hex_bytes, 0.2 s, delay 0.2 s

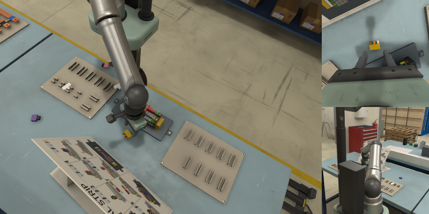R -26 806 363, -7 100 -5, -59 0 81, 47. Base. Camera 840, 10 86 50, 99 -12 0

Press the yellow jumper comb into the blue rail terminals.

7ED8008847FB7FE7EB91E800800800
